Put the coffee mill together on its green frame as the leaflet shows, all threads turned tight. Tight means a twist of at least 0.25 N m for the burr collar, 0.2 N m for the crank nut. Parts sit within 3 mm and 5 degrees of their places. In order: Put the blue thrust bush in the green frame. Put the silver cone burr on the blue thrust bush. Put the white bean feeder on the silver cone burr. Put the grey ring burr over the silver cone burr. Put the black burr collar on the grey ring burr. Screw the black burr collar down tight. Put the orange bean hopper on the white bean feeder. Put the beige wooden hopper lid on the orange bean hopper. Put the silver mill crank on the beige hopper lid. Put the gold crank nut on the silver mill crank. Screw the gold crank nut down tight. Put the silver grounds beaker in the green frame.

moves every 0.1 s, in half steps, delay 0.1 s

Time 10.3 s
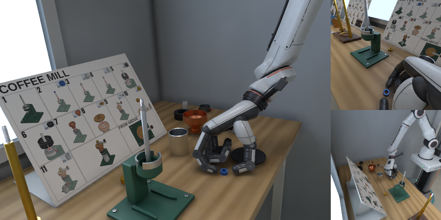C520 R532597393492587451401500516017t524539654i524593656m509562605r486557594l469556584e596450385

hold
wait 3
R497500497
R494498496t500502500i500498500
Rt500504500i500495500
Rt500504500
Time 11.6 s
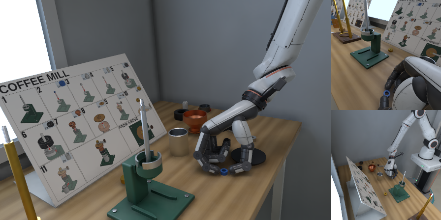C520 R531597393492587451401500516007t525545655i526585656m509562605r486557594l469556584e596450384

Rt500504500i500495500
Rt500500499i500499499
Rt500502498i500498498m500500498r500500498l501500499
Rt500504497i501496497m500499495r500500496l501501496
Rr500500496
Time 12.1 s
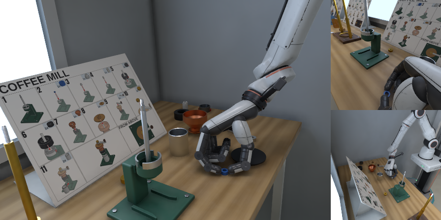C520 R531597393492587451401500516003t524548654i526582656m509562604r486557593l470556584e596450384

Rt501505498i501495498m500500495r500500496l501501496
Rm500500495r500500496l501501497
Rr500501496l501501497
Ri501494498m500500496r500501496l500501497
R500496500t500506498m500500496r500501496l500500497
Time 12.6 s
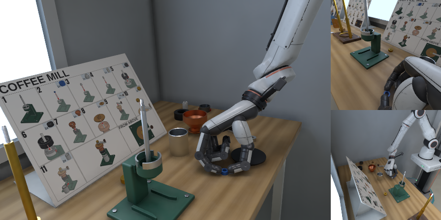C520 R531597393492587451401500516002t525548654i526581656m509561596r486557586l470558577e596450384

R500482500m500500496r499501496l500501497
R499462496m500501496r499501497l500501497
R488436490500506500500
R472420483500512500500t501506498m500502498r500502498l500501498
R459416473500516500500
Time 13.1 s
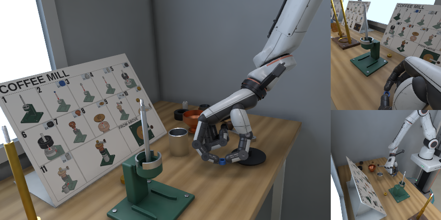C520 R529586392490587452402500520002t524548654i526581657m509562590r486558581l469559573e598445378

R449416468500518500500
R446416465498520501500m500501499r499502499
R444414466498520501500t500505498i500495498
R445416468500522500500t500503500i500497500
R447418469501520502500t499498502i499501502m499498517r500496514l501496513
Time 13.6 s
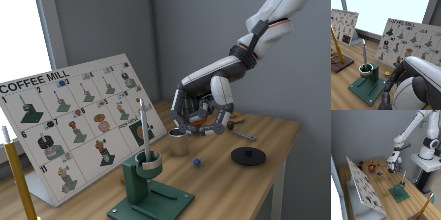C520 R513563383482587454407501538000t525554652i527575654m509564589r485561579l469560572e607434357

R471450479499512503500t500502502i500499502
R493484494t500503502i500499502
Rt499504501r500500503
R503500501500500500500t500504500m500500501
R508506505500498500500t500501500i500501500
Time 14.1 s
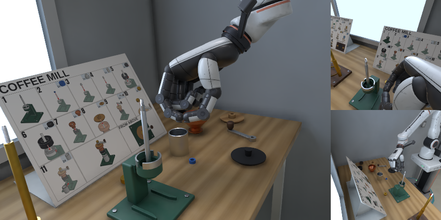C520 R507554380478587455411500545000t524557655i527576658m509562605r486557593l469556585e612431348

R518518514500494500500t500492500i499509499
R535536529500488500500t500484500i498516499
R549552543500482500500t500484500i498515499
R558562551498480501500
R561566554498480501500
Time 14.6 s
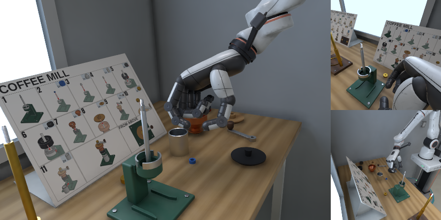C520 R516564387483587453406500535014t524542655i525592656m509562606r486557594l469556585e608433356

R561566552500480500500
R556562551500480500500
R546550540499482498500
R532534526501488497500t500500499
R518516512
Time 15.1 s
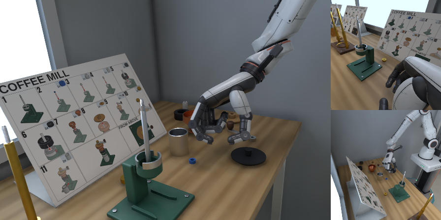C520 R531580400491586450402499518017t524539655i525593656m509562606r486557594l469556585e602442377

R508504503
hold
hold
R496496501500506500500
R491492504500514500500
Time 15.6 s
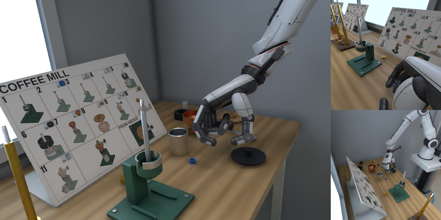C520 R533582401491587451402500517017t524539654i525593656m509562606r486557594l469556585e602444379

R486488508500522500500
R482486509500530500500
R481486512501534502500
R480486510501536502500
R482488509500536500500
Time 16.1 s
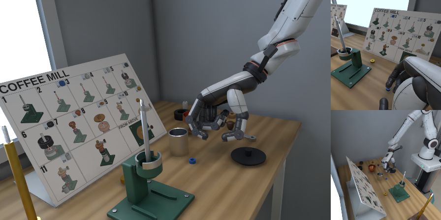C520 R527579404479586454409500542017t524539654i525593656m509562606r486557594l469556585e604441374

R485490506502536499500
R487494505503538501500
R490496502501538502500
R494498500500536500500
R496500500500536500500
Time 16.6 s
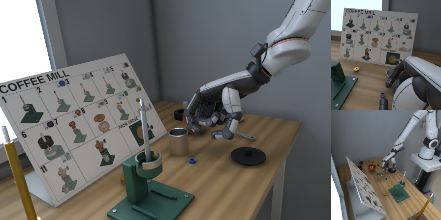C520 R522577407464586464430500571017t524539654i525593656m509562606r486557594l469556585e605437366

R497502497503534501500
R498506494502534499500
R500506494500532500500
R502508493500530500500
R502508495500530500500
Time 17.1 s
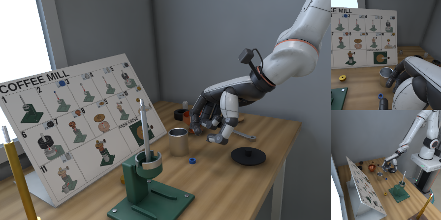C520 R521578407454586477456500590017t524539654i525593656m509562606r486557594l469556585e605435359

R500506496500530500500
R498506494503530501500
R498506494503532501500
R500508496500532500500
R500508496500532500500
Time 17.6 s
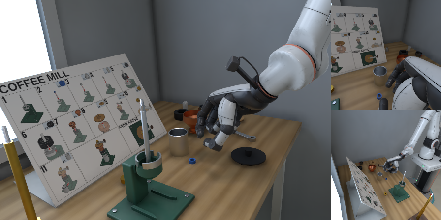C520 R521580406449586492485500599017t524539654i525593656m509562606r486557594l469556585e601434354

R498508494502534499500
R498508494502536499500
R498508494500536500500
R496508495500536500500
R496508495502536499500
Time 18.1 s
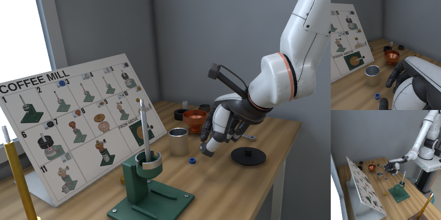C520 R521583405449586507514501599017t524539654i525593656m509562606r486557594l469556585e594436350

R497508497502536499500
R497508497500536500500
R494508496499536498500
R495508498499534498500
R497506499500526500500
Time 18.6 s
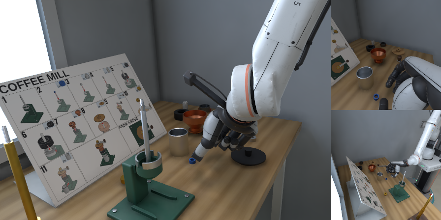C520 R520585405456586526551500586017t524539654i525593656m509562606r486557594l469556585e584440346

R497504499502518499500
R498500501502510499500
R500500500500504500500
hold
hold
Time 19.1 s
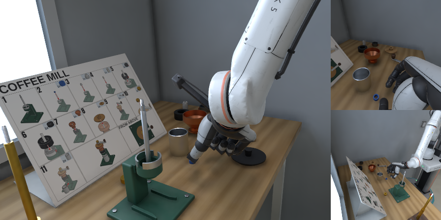C520 R520587405459586531561500579017t524539654i525593656m509562606r486557594l469556585e579443345

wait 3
R503498501
hold
hold
R501500502
R491504510
R480512516
R476520520
R474524523
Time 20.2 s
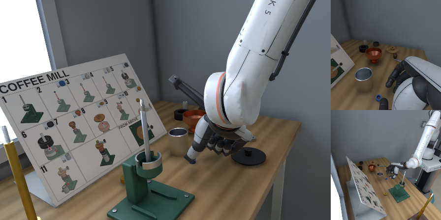C520 R518587406459586531561500579017t524539654i525593656m509562606r486557594l469556585e577445346

R484526515
R496524506
R500512500
R502502499
hold
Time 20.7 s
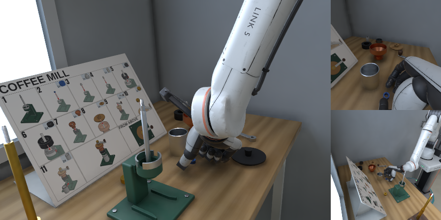C520 R513595410460586531561500579017t524539654i525593656m509562606r486557594l469556585e571450349

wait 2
R504500499
R504504499498502501500
R504504499
R503504501500500500500
R503504501
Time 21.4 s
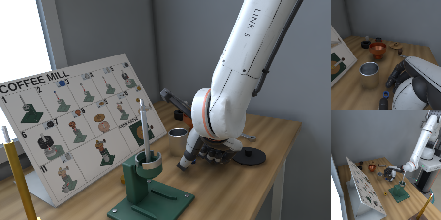C520 R514595410459586531562501579017t524539654i525593656m509562606r486557594l469556585e571451349

R503504501
R502504499
R502504499
R502502499
R502498499
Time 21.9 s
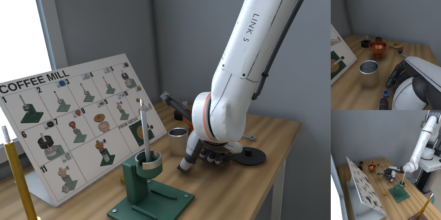C520 R514597410460586531561500579017t524539654i525593656m509562606r486557594l469556585e569452349

hold
R503498501
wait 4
R503498501
R504498505t500503500i500498500
Rt500505500i500495500
hold
Ri500495500
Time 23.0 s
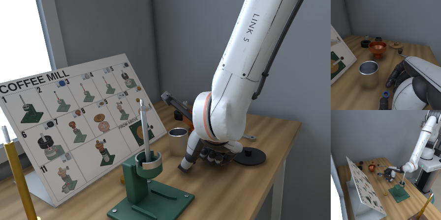C520 R514597410460586531561500579013t524542654i525591656m509562605r486557594l469556585e570452350

Rt500502500i501495500
Ri501495500
Rt500503500i501495500
Rt500503500i500495500
Rt500503500i500495500
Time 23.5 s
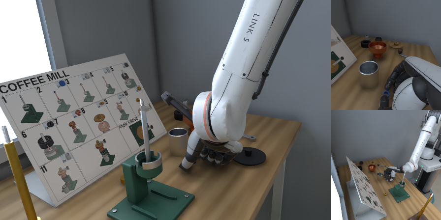C520 R514597410460586531561500579005t524546654i526584657m509561605r486557594l469556585e570452350

Rt500499500i500499499
Rt500501499i500498498m500500499r500500499l501500498
Rt501504498i501496497m500500496r500500496l501500496
Rt501505498i501495498m500500495
Rm500500495r500500496l501501496
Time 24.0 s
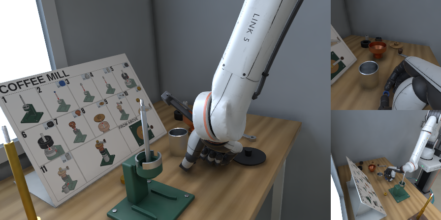C520 R514597410460586531561500579003t525547654i526581656m509561604r486557592l470556583e570451350

Rt500506498i500495498m500500495r500500496l501501496
Rm500500496r500501496
Ri501495498m500500496r500501496l500501497
R502496499m500500496r500501496l500501497
R502482499m500500496r500501496l500501497
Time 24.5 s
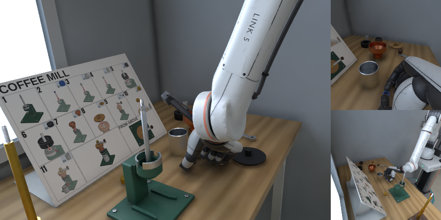C520 R514597410460586531561500579002t525548654i526581656m509562596r486558585l470557577e570451350

R502464499500498500500m500500496r500501496l500501497
R500448494496492501500
R495440487493484503500m500502498r499502498l500501498
R493442481491476504500
R491450478490470506500
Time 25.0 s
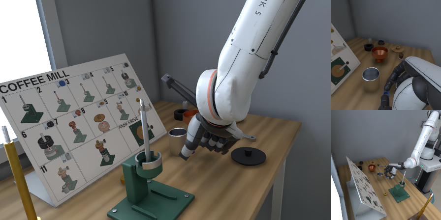C520 R513587408457586526556503583002t524548654i526581656m509562590r486559580l469559573e579444348

R490456474490466506500
R487456473491464505500m500501499r500502499
R488454475493466505500
R488454475494466507500
R487454473494464507500
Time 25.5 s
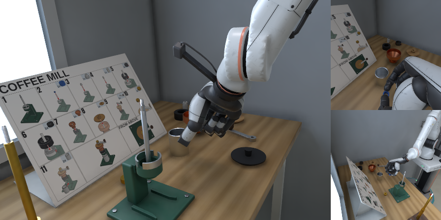C520 R509575401449586506531512594003t524548654i526581656m509564589r486561579l469559572e597435345

R487456473496464506500
R485456473498464505500
R486456475500464504500
R486456475500464504500
R485458473501466504500
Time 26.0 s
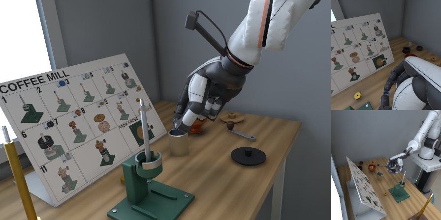C520 R504562392447583484493515599003t524548654i526581656m509564589r486561579l469559572e611430342

R485458473503466503500
R485456473504464505500
R484456476504464505500
R484456476505466502500
R484456476505466502500
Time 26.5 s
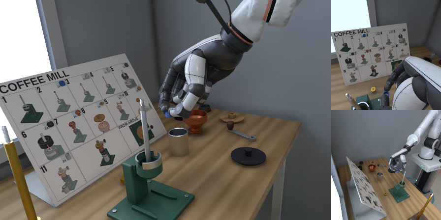C520 R500551384452582469461511591003t524548654i526581656m509564589r486561579l469559572e619429340

R486456475505466502500
R486458475507464502500
R484458476508466503500
R484462476508468503500
R487464477507470502500
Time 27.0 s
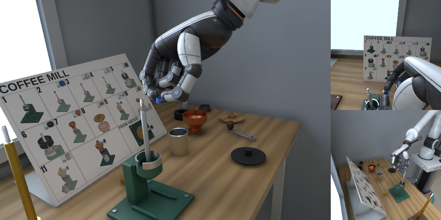C520 R496540376463584461433504574003t524548654i526581656m509564589r486561579l469559572e622429339

R490474485504478500500
R495484491503486501500
R499490496501492502500
hold
hold
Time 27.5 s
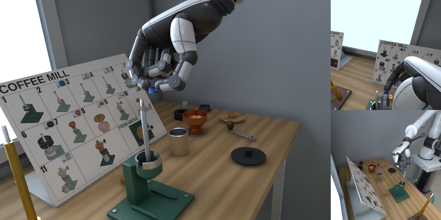C520 R493534372470586460420500560003t524548654i526581656m509564589r486561579l469559572e622429339

hold
R489500489
R477500479498500501500
R474502476
R479504480
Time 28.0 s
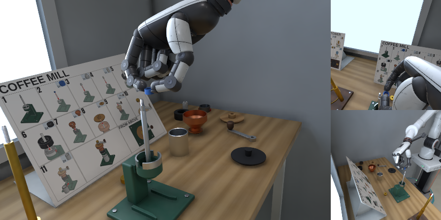C520 R491534370470586459420500560003t524548654i526581656m509564589r486561579l469559572e620429340

R489508487
R497508497501502502500
R502506499
hold
hold
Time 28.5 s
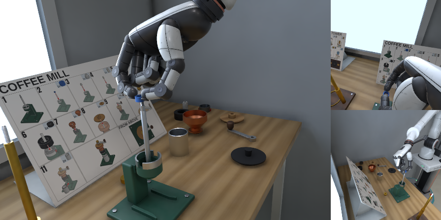C520 R487536367469586459420500561003t524548654i526581656m509564589r486561579l469559572e618429340

hold
R503500501
R503506501
R502510499
R502510499
R502508499
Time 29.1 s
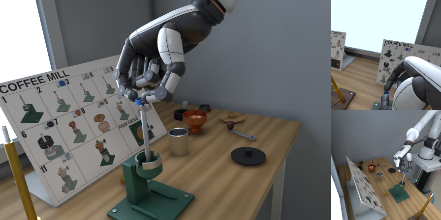C520 R487538367469586459421500561003t524548654i526581656m509564589r486561579l469559572e617429341

R503508501
R503498501
hold
hold
hold
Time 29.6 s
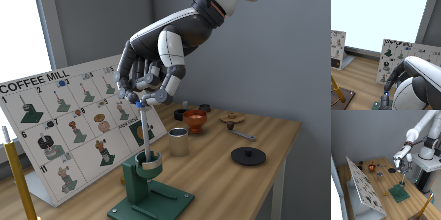C520 R487539367469586459421500561003t524548654i526581656m509564589r486561579l469559572e616429341

hold
hold
hold
R502498499495498504500
R503498501491498505500t501506498
R503498503491500505500
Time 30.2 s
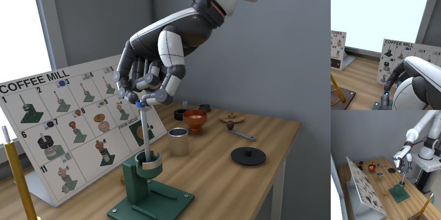C520 R487539367468585458420500560003t524548654i526581656m509564589r486561579l469559572e616429341

R503496501492500507500
hold
hold
hold
R503502501
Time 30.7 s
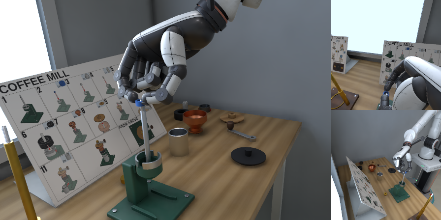C520 R487538367465581454420500560003t524548654i526581656m509564589r486561579l469559572e616429342

R503506501
R503508501
R504510500
R502498499
hold
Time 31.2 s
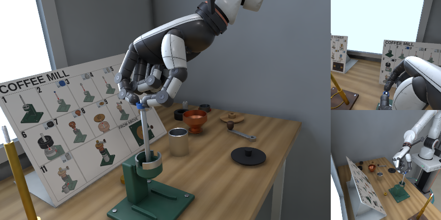C520 R488540367465581454420500560003t525548654i526581656m509564589r486561579l469559572e615430342

hold
hold
R503498501
hold
hold
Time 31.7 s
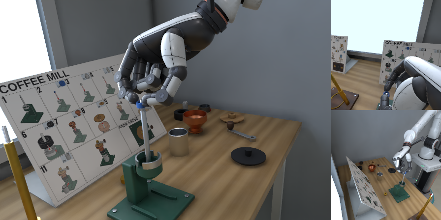C520 R487539367465581454420500560003t525548654i526581656m509564589r486561579l469559572e615430342

R503496501
R503494501499500498500
hold
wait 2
R502500499
R502504499
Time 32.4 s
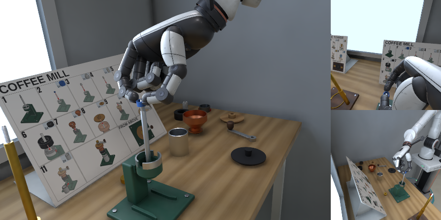C520 R487538367466581453420501560003t525548654i526581656m509564589r486561579l469559572e616429342

R502508499
R502510499501502502500
R503510501
R503508501
R500506500
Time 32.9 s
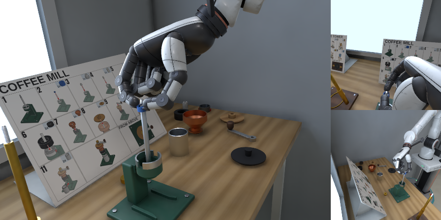C520 R487541367465582454420500561003t525548654i526581656m509564589r486561579l469559572e615430342

R502508499
R502498499
Ri500496499
Rt500507497i500495499
hold
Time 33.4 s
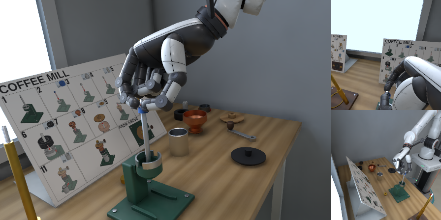C520 R487541367465581454420500561002t526549654i526580656m509564589r486561579l469559572e614430342

Rt500507497i501495498
hold
Rt500506498i501496498
R503498503t500505498
Ri500497498
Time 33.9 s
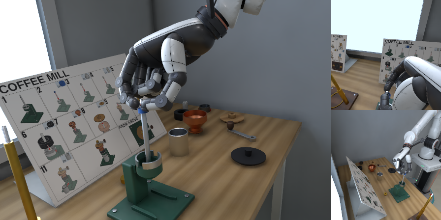C520 R487541367465582454420500561001t526549654i526580657m509564589r486561579l469559572e614430342

R503500503t499504498i500497499m500499501r500499501l501500501
R504500505m500499502r500499502l501499502
R506500504i500498499m500499503r500499502
R506502504502500499500t499503498r500499502l501499502
Rm500500503
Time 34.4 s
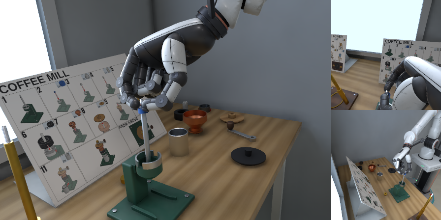C520 R488541367465582454421500561001t526549654i526580658m509563591r486560581l469558574e614430342

R504502505r500500502
Rm500500502l500500501
R504500505
hold
Rm500500501r500499501l501499501
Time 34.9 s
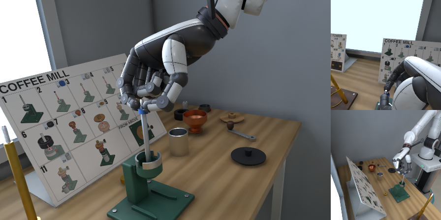C520 R488542367465582455420500561002t526548654i526581658m509563594r486560584l469558576e614430342

hold
R506500504
R507500506
R507500506
hold
